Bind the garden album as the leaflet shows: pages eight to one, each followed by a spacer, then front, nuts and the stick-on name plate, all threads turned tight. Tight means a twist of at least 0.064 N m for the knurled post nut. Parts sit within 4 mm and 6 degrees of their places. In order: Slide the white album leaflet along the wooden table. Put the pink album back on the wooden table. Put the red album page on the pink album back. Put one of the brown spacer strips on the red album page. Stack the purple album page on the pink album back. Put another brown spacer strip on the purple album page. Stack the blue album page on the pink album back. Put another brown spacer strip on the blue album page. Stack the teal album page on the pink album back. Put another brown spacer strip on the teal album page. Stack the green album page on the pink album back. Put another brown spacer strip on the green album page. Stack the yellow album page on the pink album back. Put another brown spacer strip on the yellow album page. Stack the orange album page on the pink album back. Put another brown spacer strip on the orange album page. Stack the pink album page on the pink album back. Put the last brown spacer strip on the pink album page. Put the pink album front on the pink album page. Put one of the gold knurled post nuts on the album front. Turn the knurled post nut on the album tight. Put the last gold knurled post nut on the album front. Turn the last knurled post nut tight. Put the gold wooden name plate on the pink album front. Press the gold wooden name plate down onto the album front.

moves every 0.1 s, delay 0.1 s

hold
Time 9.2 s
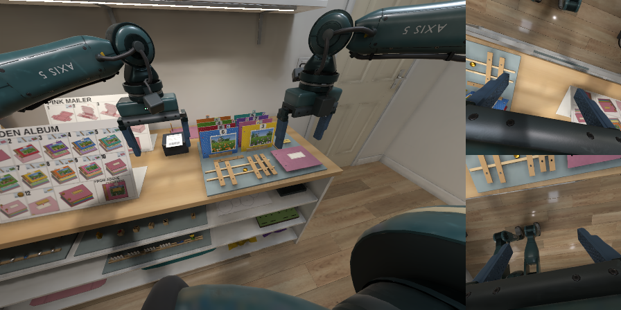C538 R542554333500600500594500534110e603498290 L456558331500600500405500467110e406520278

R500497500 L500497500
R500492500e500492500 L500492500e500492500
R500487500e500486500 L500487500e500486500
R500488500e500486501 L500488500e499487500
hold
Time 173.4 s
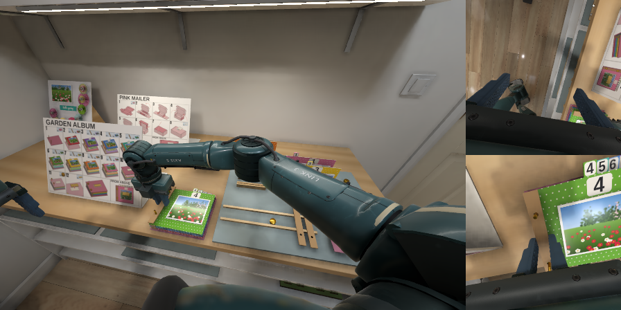C538 R438617332500600502598500482019e511554316 L393575282482598504520500598108e368521213

R500504500
R500502500
hold
hold
R500500500500500500510
R500500500500500500507
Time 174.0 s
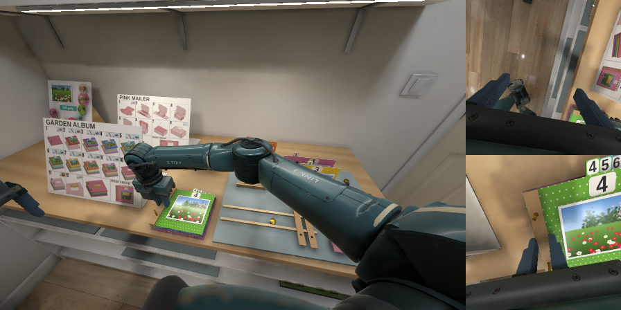C538 R438618332500600502598500482019e511554316 L393575282482598504520500598108e368521213

hold
hold
R500498500
R500487500
R503475500500501500500
R515468502500505500500
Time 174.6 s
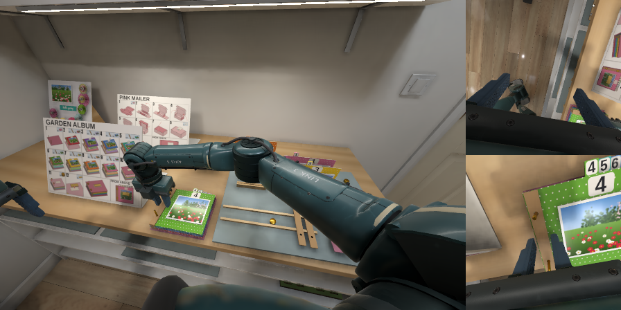C538 R438616332500600502598500482026e511553316 L393575282482598504520500598108e368521213

R530469504500510500500
R542473506500514500500
R547478507500516500500
R550481507499517500500
R550482507499518500500
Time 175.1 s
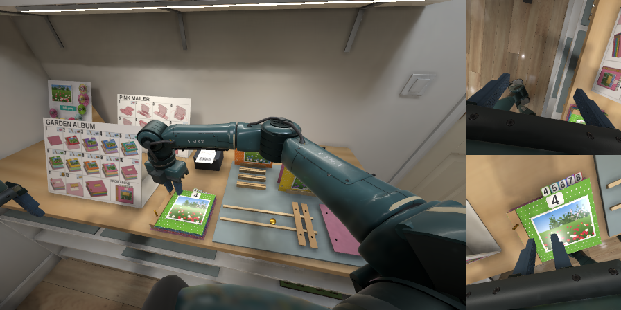C538 R456601335500600502592501461026e534545327 L393575282483598504520500598108e368521213

R551482507499518499500
R551482506499518499500
R551482507499517500500
R551484507500517500500
R552485507500518499500
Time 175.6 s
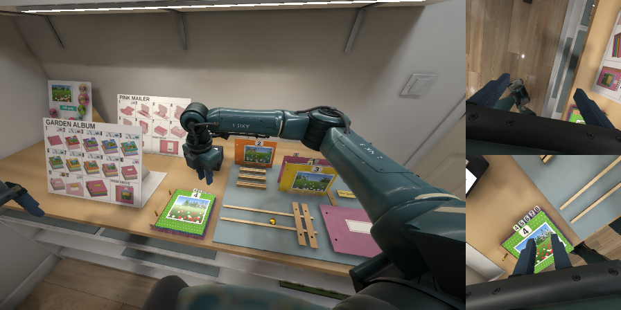C538 R483591338500600501575501434026e560541328 L393575282483598504520500598108e368521213

R551486507499518499500e548490491
R552487507499517500500
R553489507500517500500
R553490507500517500500
R552491507499518499500
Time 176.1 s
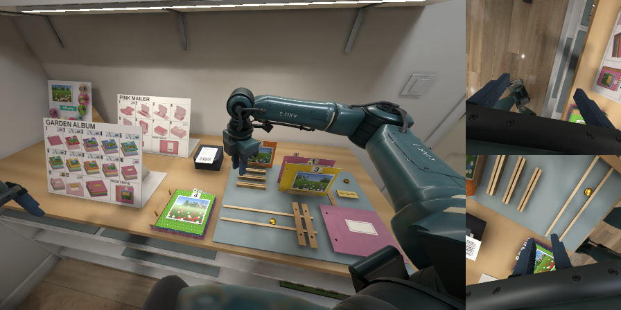C538 R507585341500600501554501416026e580538323 L393575282483598504520500598108e368521213

R553492507499518499500
R553493507500517500500
R553494507500517500500
R553495507500517500500
R553495508500517499500
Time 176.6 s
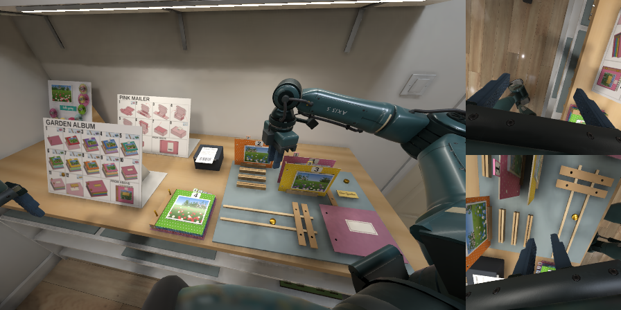C538 R538581345500600500521500402026e604539308 L393575282483598504520500598108e368521213

R554496508500517499500
R553496507500517500500
R550497506500516500500
R540497505500513500500
R529498504500510500500
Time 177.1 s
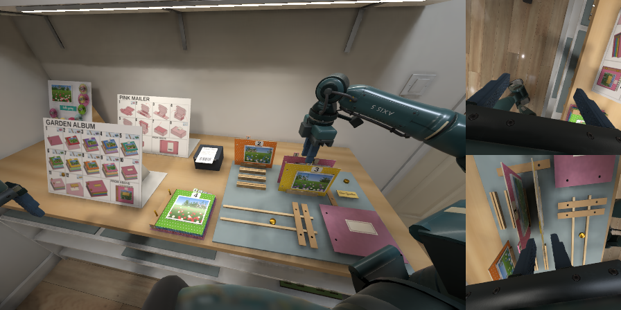C538 R562579348500600501494501400026e614539296 L393575282483598504520500598108e368521213

R515499502
hold
R500500500500500499500
hold
R500501500
